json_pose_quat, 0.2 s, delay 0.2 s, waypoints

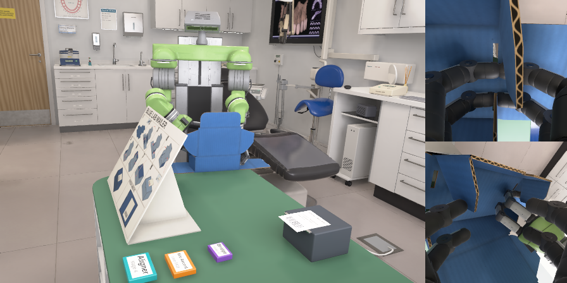R 559 -42 828, 5 71 -71, -59 59 55, 61, tips 18 -38 141, 18 39 140, -18 39 140, -18 -39 140. L 575 97 742, 2 0 -100, -14 99 -1, 0, tips 18 8 127, 18 -3 127, -18 -7 128, -18 7 128. Base. Camera 1882 -158 1216, -96 12 -27, 11 99 3
{"right": {"position": [0.559, -0.042, 0.828], "rotation": [0.140, -0.277, 0.881, 0.357], "gripper": 0.061, "thumb": [0.018, -0.038, 0.141], "index": [0.018, 0.039, 0.140], "middle": [-0.018, 0.039, 0.140], "ring": [-0.018, -0.039, 0.140]}, "left": {"position": [0.575, 0.097, 0.742], "rotation": [0.011, -0.070, 0.998, -0.002], "gripper": 0.000, "thumb": [0.018, 0.008, 0.127], "index": [0.018, -0.003, 0.127], "middle": [-0.018, -0.007, 0.128], "ring": [-0.018, 0.007, 0.128]}, "base": [0.000, 0.000, 0.000]}

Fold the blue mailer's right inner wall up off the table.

{"right": {"position": [0.582, -0.085, 0.830], "rotation": [0.084, -0.202, 0.902, 0.372], "gripper": 0.062, "thumb": [0.018, -0.039, 0.140], "index": [0.018, 0.040, 0.140]}, "left": {"position": [0.574, 0.098, 0.727], "rotation": [0.000, -0.070, 0.998, -0.001], "thumb": [0.018, 0.005, 0.127], "index": [0.018, 0.001, 0.125], "middle": [-0.018, 0.001, 0.126], "ring": [-0.018, -0.001, 0.126]}}
